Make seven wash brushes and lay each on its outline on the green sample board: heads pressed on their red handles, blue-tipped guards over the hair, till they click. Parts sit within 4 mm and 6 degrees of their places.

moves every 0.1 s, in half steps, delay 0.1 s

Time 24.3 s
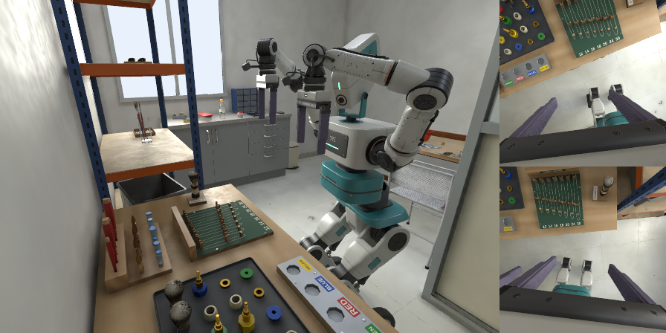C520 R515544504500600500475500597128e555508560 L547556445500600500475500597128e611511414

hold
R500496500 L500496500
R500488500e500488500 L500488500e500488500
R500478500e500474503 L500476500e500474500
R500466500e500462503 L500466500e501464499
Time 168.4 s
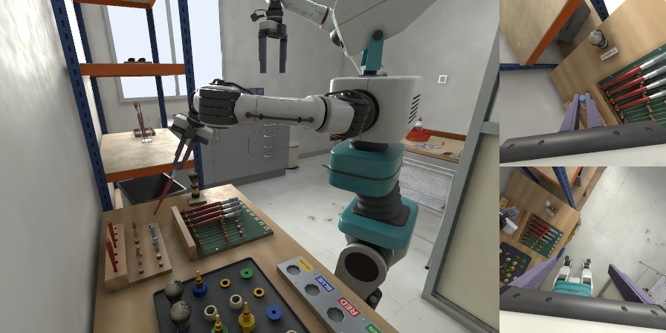C520 R523498519500600500562500579128e591462521 L434577462454589502589546501014e483515388

L559538503470526500500
L561540499470524500500
L561540496470524500500
L560538492472526499500
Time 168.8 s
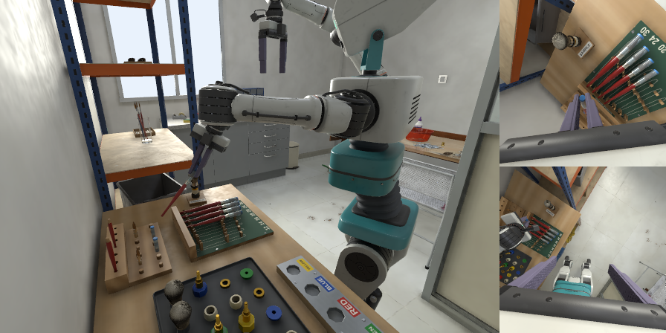C520 R523498519500600500562500579128e591462521 L447586463453588491586544474014e482516394

L559538490473526500500e497502535
L559540484472524501500
L559538482470524500500
L558538480472524499500
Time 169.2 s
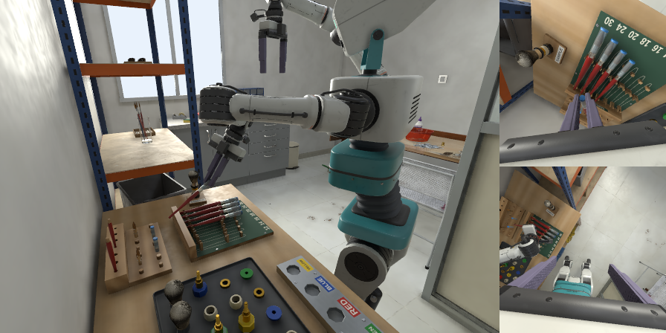C520 R523498519500600500562500579128e591462522 L461594460450584482578536449014e481517402

L558536477472524499500
L557536473470526500500
L555538469470526500500
L554538467472524501500e503522545
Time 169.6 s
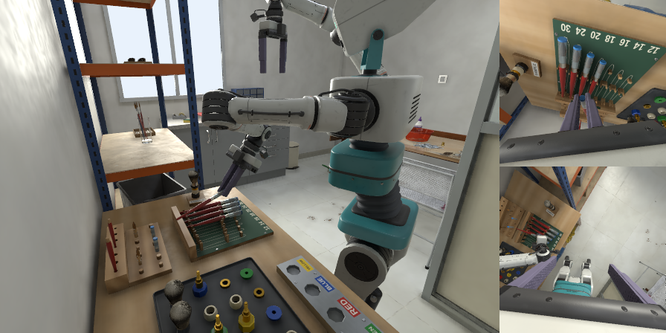C520 R523498519500600500562500579128e591462522 L473603455445580474566522429014e480521410

L553540469472524501500e506524551
L548540470473522500500
L538538476479516500500
L523532487486512499500
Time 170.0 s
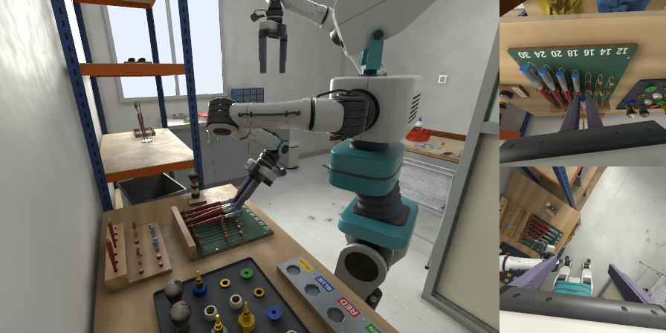C520 R523498519500600500562500579128e591462522 L485611448439573468552506415014e482527420

L512518495
L504506499
hold
hold
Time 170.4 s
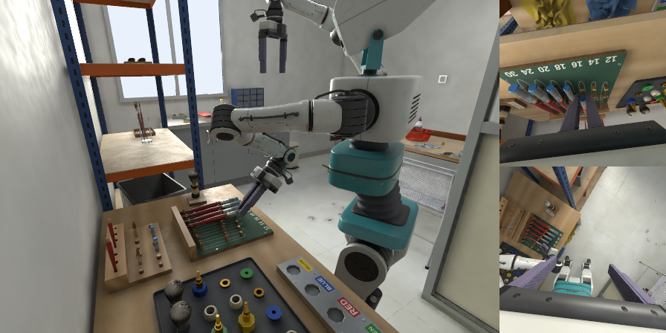C520 R523498519500600500562500579128e591462522 L488616447438571467547500412014e483531424

hold
L500510500
L500518500
L500522500
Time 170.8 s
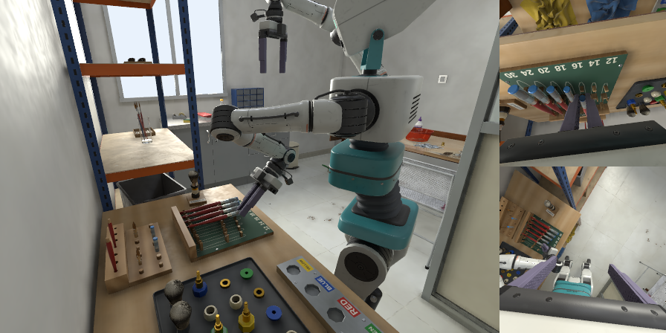C520 R523498519500600500562500579128e591462522 L488617447438571467547500412014e483531424

L500520500
L499518499
L499514499
L497510500
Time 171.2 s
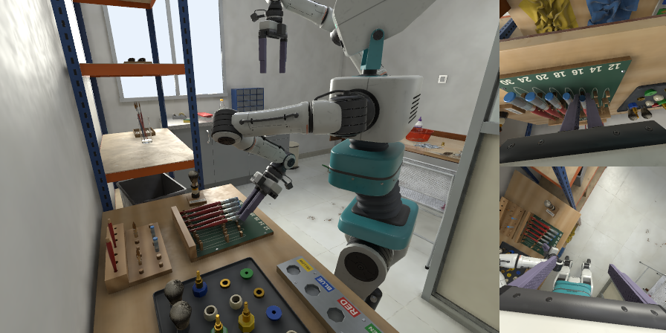C520 R523498519500600500562500579128e591462522 L488621446438571467547500412014e483534425

L497508500
hold
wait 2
L500500500500500500510
L500500500500500500506
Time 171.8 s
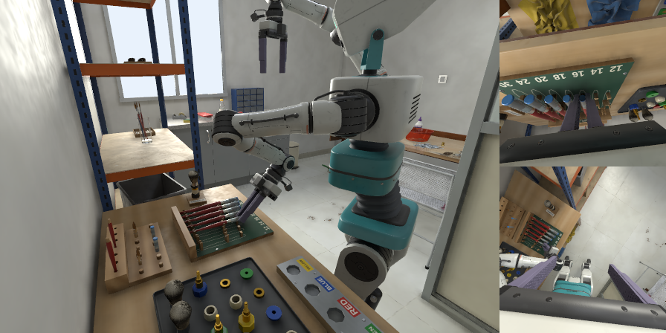C520 R523498519500600500562500579128e591462522 L488623446438571467547500412014e483535425

hold
hold
hold
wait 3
L499482499
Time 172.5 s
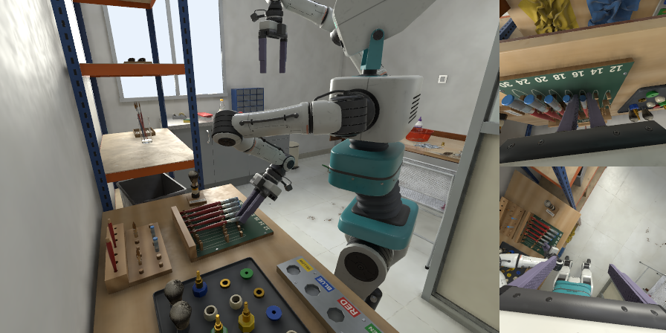C520 R523498519500600500562500579128e591462522 L488623446438571467547500412020e483535425

L493464495
L476450492506492500500
L460444485511484503500
L443450479518478505500
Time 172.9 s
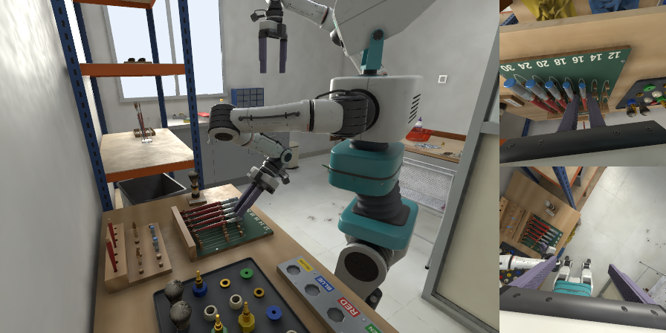C520 R523498519500600500562500579128e591462522 L484614445439572466551503414020e482530421

L432462475521472505500e494458425
L430472477522470507500e499472431
L436476480522470507500e503484438
L443482484522470507500
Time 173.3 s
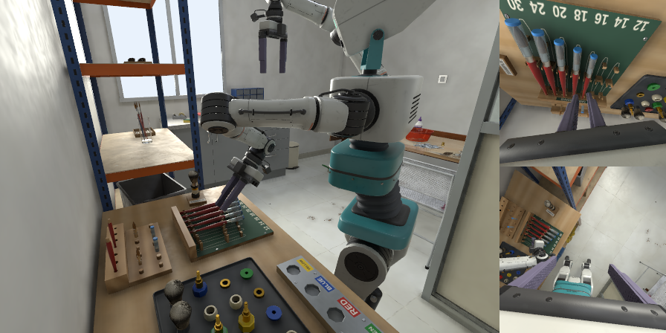C520 R523499519500600500562500579128e591462522 L470606440443574466567518428020e480522405

L451486488522470507500
L457490491522470507500
L458492492522470507500
L461494492522470507500
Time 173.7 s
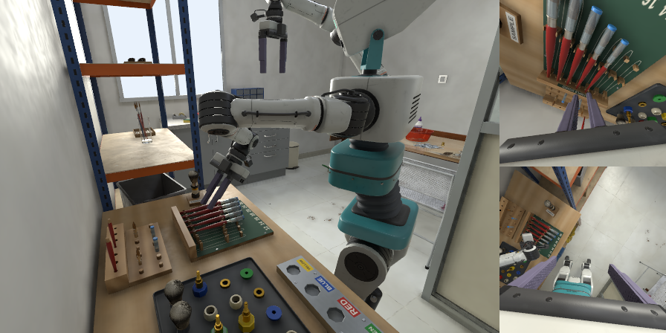C520 R523498519500600500562500579128e591462522 L459603437447578466580532450020e481520394

L464496493522470507500
L464498493522470507500
L464496493522470507500
L465496494522472507500
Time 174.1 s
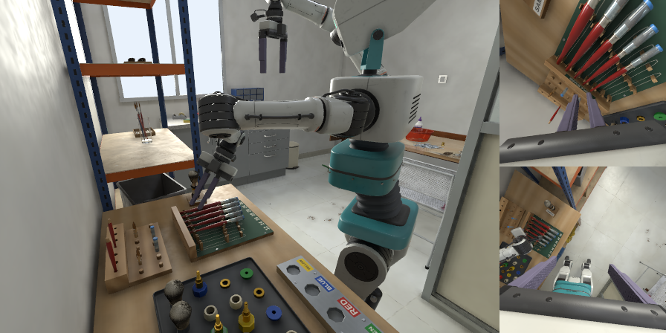C520 R523498519500600500562500579128e591462522 L451603436451581468587543476020e482521388

L465498494524472508500
L465498494524470508500
L465498494522470507500
L466498496522470507500e503496492
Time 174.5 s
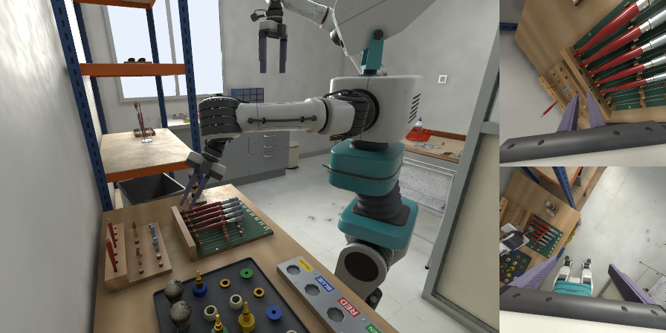C520 R523498519500600500562500579128e591462522 L443602434454584471587549504020e484522383

L466498496522470507500
L465496494524470505500
L465498494524470505500
L465498494522470507500
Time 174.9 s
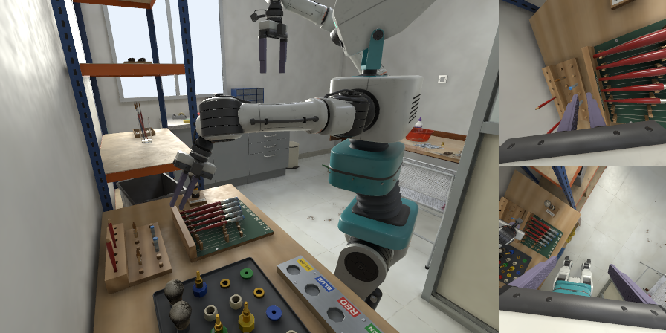C520 R523498519500600500562500579128e591462522 L435601433456587476580550533020e485522381

L466498496522470507500
L465498497522470507500
L465496494522470507500
L465496494522472507500
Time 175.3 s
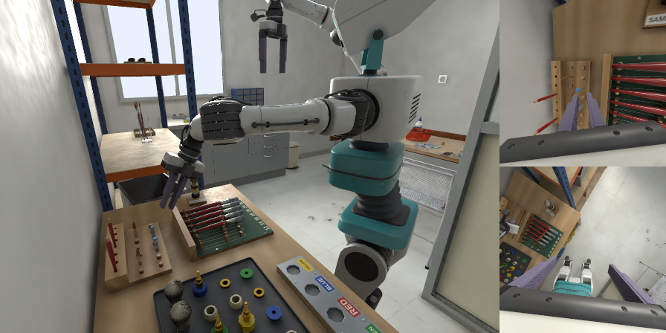C520 R523498519500600500562500579128e591462522 L427601432457588481567546558020e485523379

L465498494524472508500
L465498494524470508500
L465498494522470507500
L463498495524470505500
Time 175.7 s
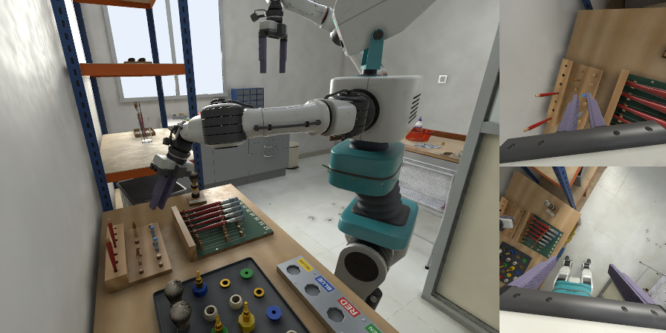C520 R523498519500600500562500579128e591462522 L420600431456589486549536579020e486524376

L465498494524470505500
L465498494522470507500
L465498494522470507500
L465502497522470507500e500498500
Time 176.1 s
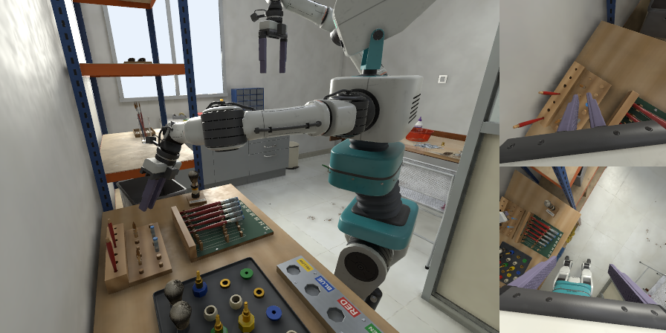C520 R523498519500600500562500579128e591462522 L412600429455589492528523593020e486525376

L463504495522470507500
L465510497522472507500
L466516496522472507500
L472518499517478506500
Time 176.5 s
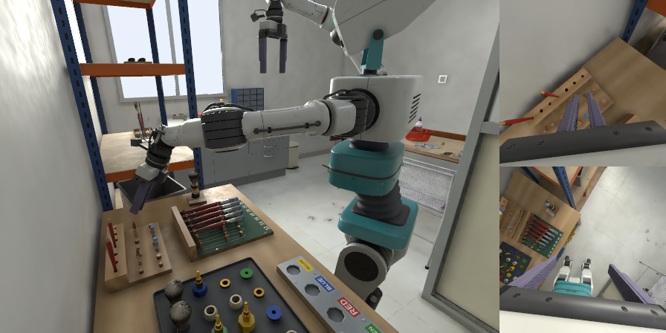C520 R523498519500600500562500579128e591462522 L404602428452588496505507600020e486526377

L480520499510486505500
L492512500504494502500
hold
hold
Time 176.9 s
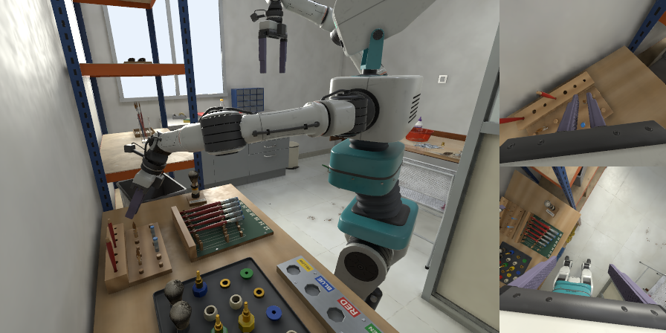C520 R523498519500600500562500579128e591462522 L401605428450587498495500600020e486528378

L500500500
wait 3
L500516500
L499536501
L500552500
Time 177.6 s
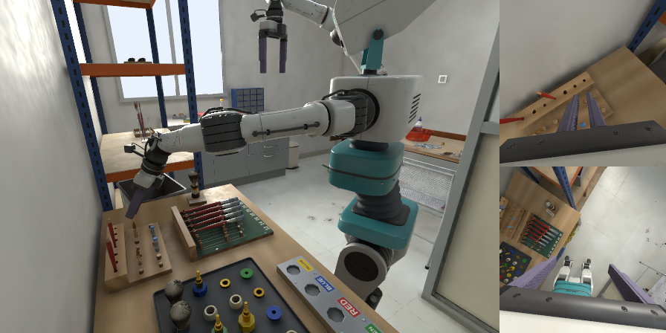C520 R523498519500600500562500579128e591462522 L401606428450587498496500600020e485528378

L500558500
L500554500
L500542500
L500524500
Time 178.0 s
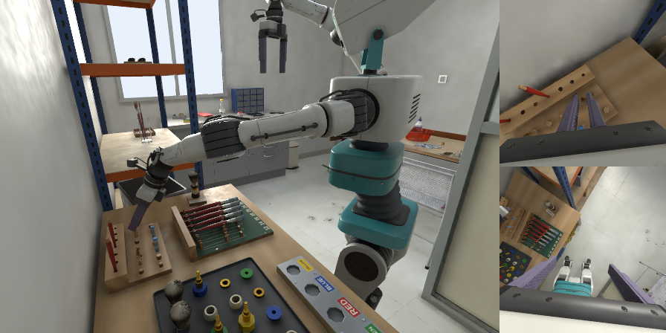C520 R523498519500600500562500579128e591462522 L400618428450587497496500600020e485533381

L500510500
hold
hold
L500500500500500500480
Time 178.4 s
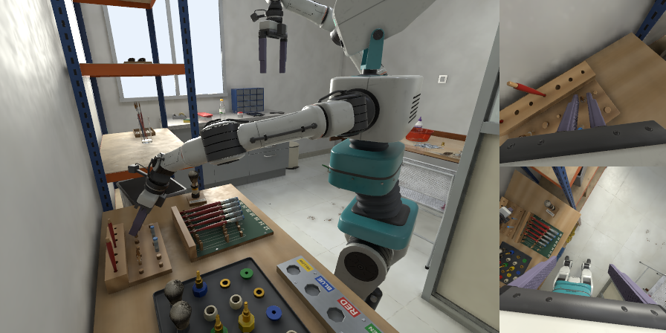C520 R523498519500600500562500579128e591462522 L400621428450587498495500600020e485534382

hold
hold
hold
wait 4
L500484500
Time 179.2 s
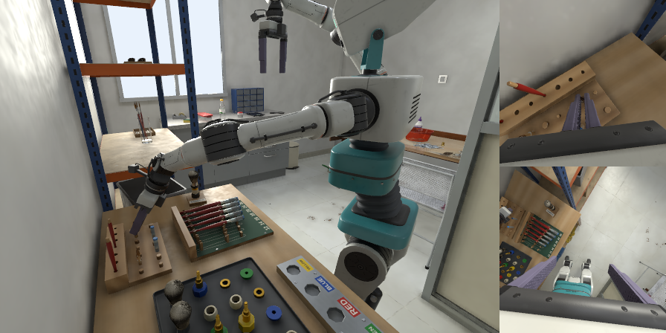C520 R523498519500600500562500579128e591462522 L400621428450587498496500600009e485534382

L500466500e500480492
L500442500e502474485
L501424499e505470479
L505418485e510470469
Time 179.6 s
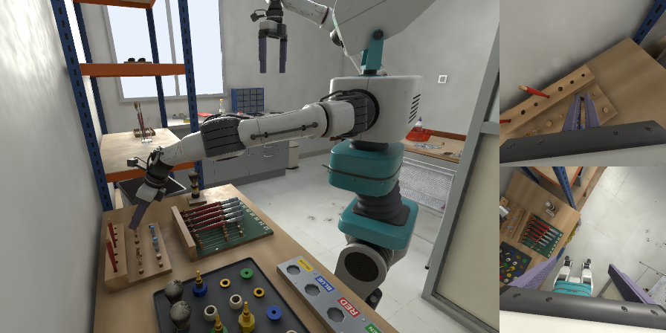C520 R523498519500600500562500579128e591462521 L400614428450587498496500600009e485531380

L511420471e516474458
L522436447e527478438
L531454426500502500500
L534464418
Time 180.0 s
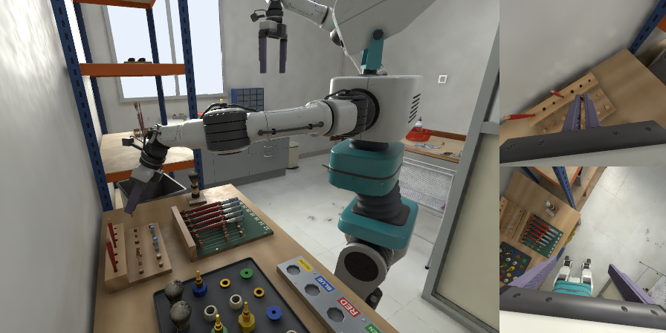C520 R523499519500600500562500579128e591462522 L403597422450586498496500600009e489525370

L534464418501502499500
L534464418
L534466415499502499500
L530466416
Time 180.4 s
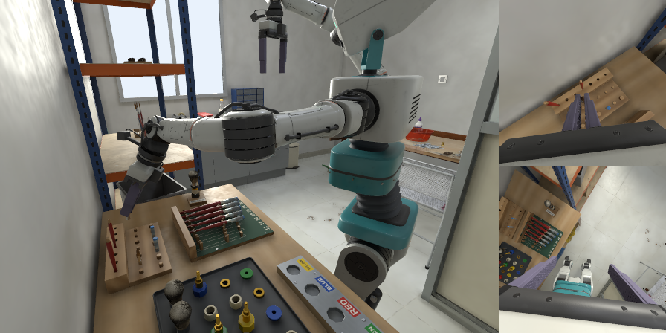C520 R523498519500600500562500579128e591462522 L411589404450587499497499600009e500524354

L522470420500502500500
L499480431
L476490444
L466498463
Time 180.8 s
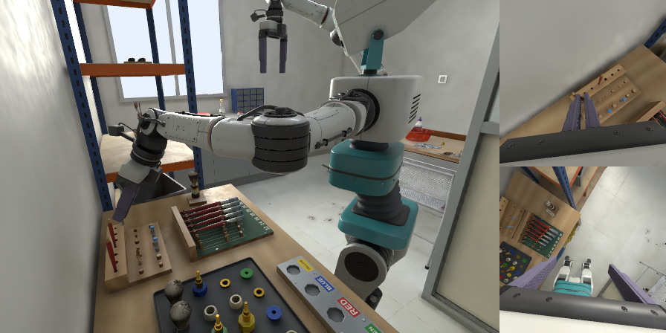C520 R523498519500600500562500579128e591462522 L415583386450586500499499600009e511525344

L470504479
L483502491
L494500497
hold
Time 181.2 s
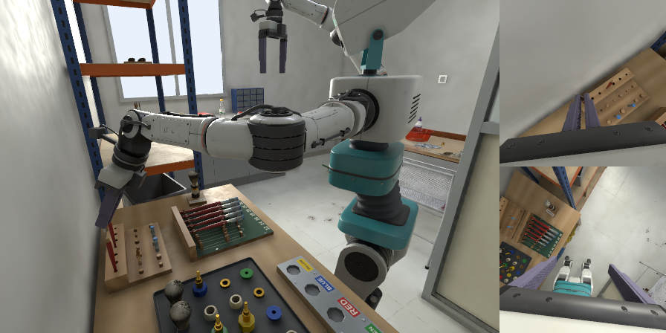C520 R522498519500600500562500579128e591462522 L409583381450587500499499600009e509525345

hold
hold
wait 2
L500510500
L500520500
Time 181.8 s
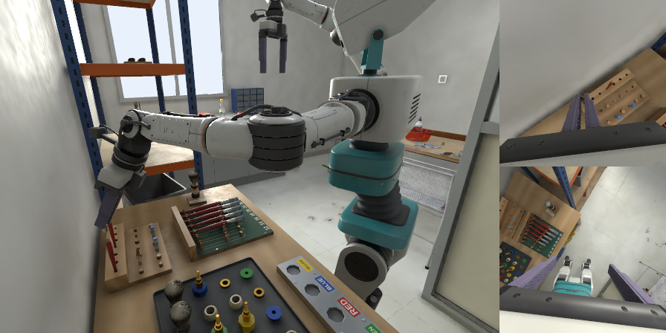C520 R523498519500600500562500579128e591462522 L409583381450586500499500600009e509525346

L500520500
L500516500
L500514500
L500512500
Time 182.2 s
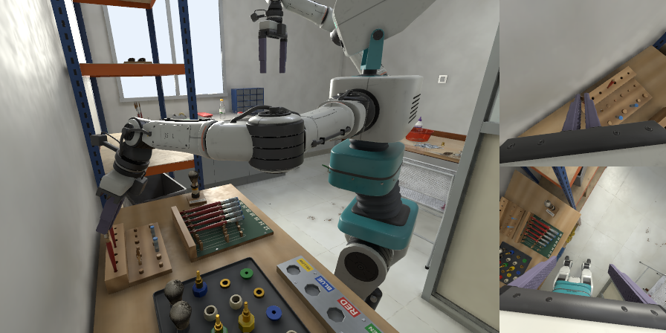C520 R523498519500600500562500579128e591462522 L409587381450587500499500600009e509525346

L500514500499500499500
L500514500
L501512499
hold
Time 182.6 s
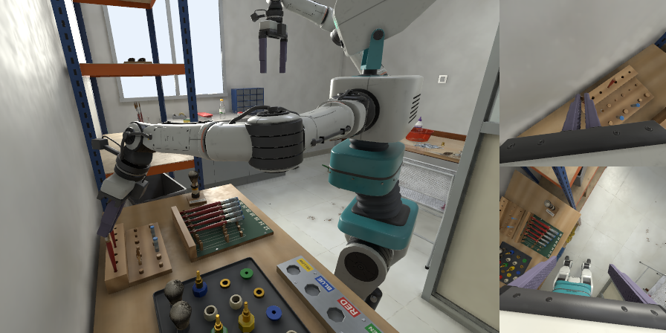C520 R523498519500600500562500579128e591462522 L409589381450586499499500600009e509525346

L501508499
hold
L501510499
L502516496500500497500
L503526494500500494500
L503532494499500493500
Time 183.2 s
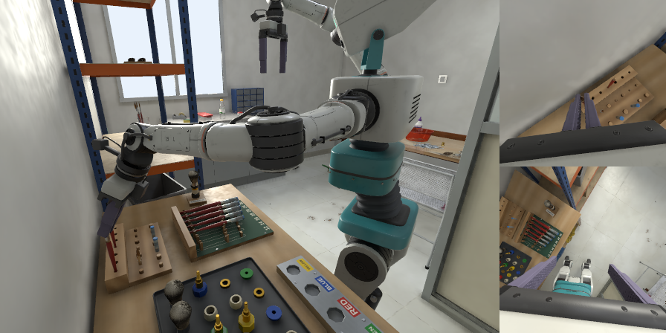C520 R523498519500600500562500579128e591462522 L409589381450586500499500600009e509525346

L503534494499500493500
hold
L504530496
hold
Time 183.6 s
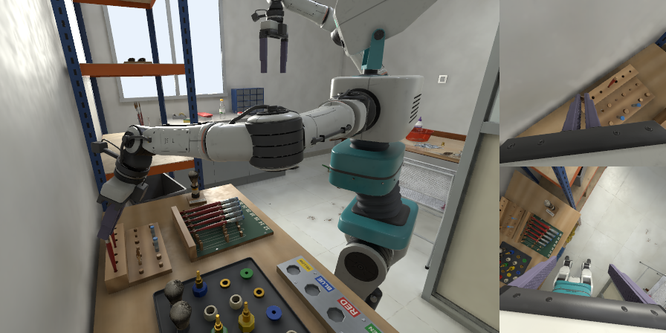C520 R523498519500600500562500579128e591462522 L409591380450587500499499600009e508525346

hold
L503518497499500496500
L501508499499500499500
L500504500
L500502500500500500510
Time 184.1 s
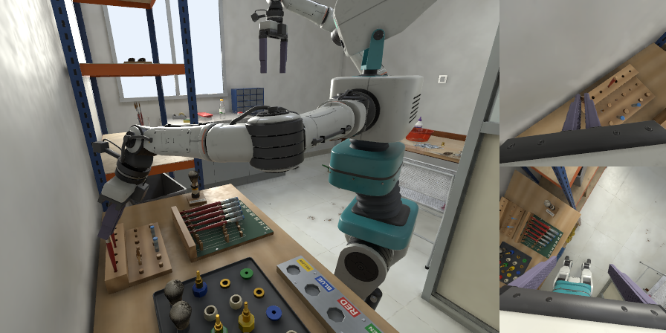C520 R523498519500600500562500579128e591462522 L409591381450587500499500600009e509525346

L500500500500500500509
hold
hold
hold
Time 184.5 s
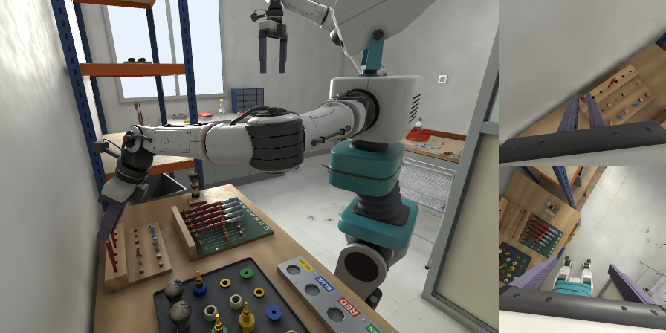C520 R523498519500600500562500579128e591462522 L409591381450587500499500600019e509525346

hold
hold
hold
hold
L515500502
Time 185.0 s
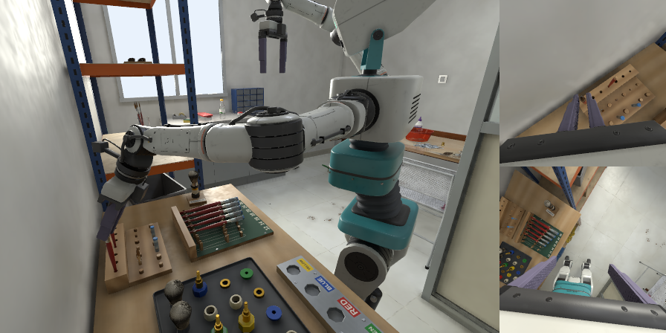C520 R523498519500600500562500579128e591462522 L409590381450587500499500600018e509525346

L534500502
L558502504
Re499500501 L571506516498500504500e547508468
L556516547499498511500
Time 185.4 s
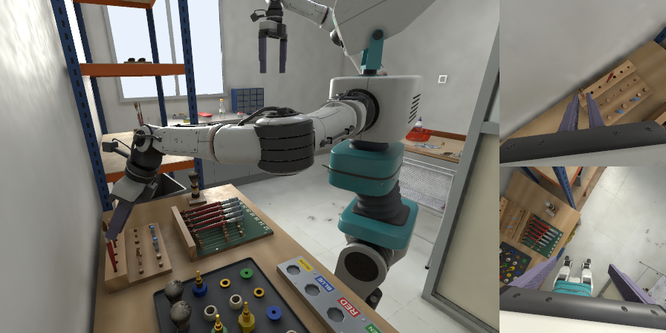C520 R523498519500600500562500579128e591462522 L416591381450587499499500600018e514525342

L529524576501498518500
L511532590499498523500
L501532594500496524500
L499538582502496520500
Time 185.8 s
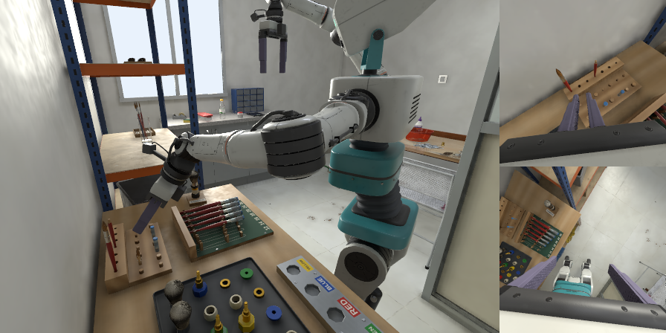C520 R523498519500600500562500579128e591462522 L424595395439579498497501600018e514526342

L498544564501498516500
L498544537501500510500
L498536513501500504500
L499520501
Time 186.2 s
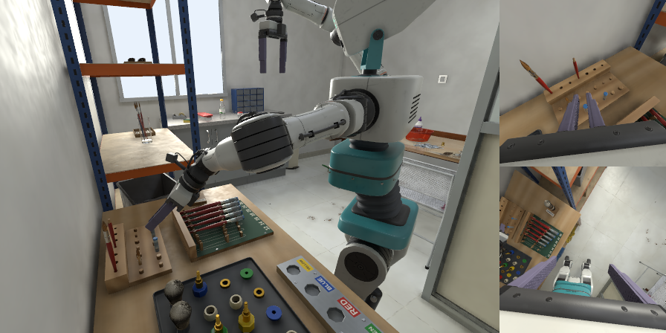C520 R522498519500600500562500579128e591462522 L424604410430571497496500600018e504527351

hold
hold
hold
hold
L500510500
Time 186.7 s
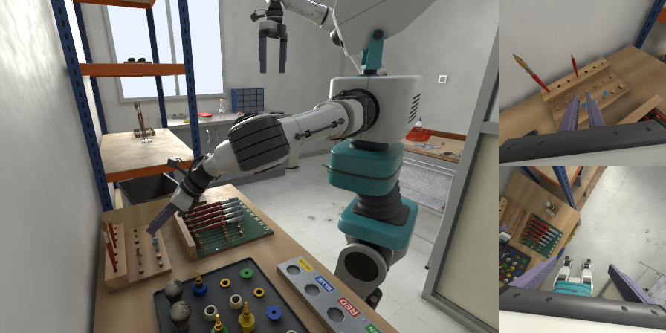C520 R523498519500600500562500579128e591462522 L424607410430571497495500600018e503527351

L500524500
L500536500
L500542500
L500538500
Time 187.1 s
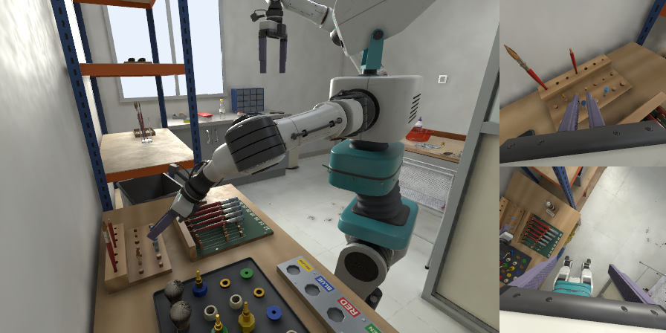C520 R523498519500600500562500579128e591462522 L424613410430571497495500600018e501528353

L501528499
L501516501
L500506500
hold
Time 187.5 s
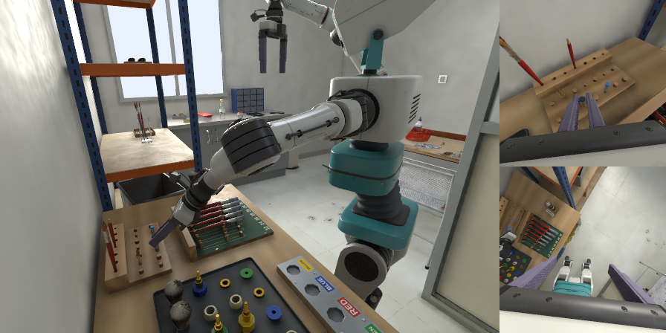C520 R523498519500600500562500579128e591462522 L424618410429571497496500600018e500530355

L500500497500500500482
hold
L500502500
hold
hold
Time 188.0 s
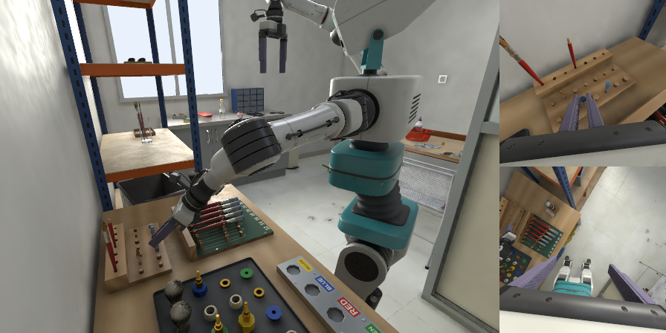C520 R523498519500600500562500579128e591462522 L424618410429571497496500600013e500530355

L500500500
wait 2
L500486500
L500466500
L500442500
